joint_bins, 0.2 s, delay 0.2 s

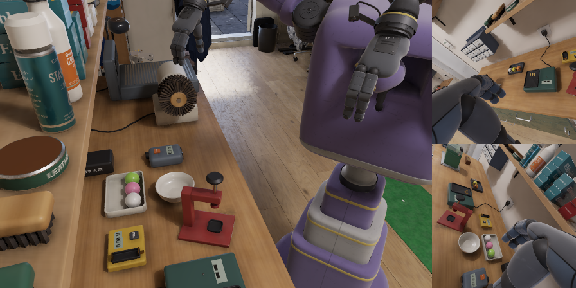R joints 50 116 -36 121 102 -58 18, 347 -485 351, -1 0 -100, 100 -2 -1, 83, tips 17 -9 105, 26 90 107, 7 90 107. L joints 124 10 -96 95 84 -84 86, 462 -23 387, 0 0 -100, -100 0 0, 83, tips 17 11 104, 26 -92 107, 7 -92 107. Torso joints 448. Camera 1053 32 669, -69 -43 -58, -52 85 0

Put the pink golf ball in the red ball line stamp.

105 102 141 113 98 123 160 196 128 129 128 128 130 128 128 130 128 128 128 128 128 128 128 128 255 128 128 128 128 128 128 128 128 128 128
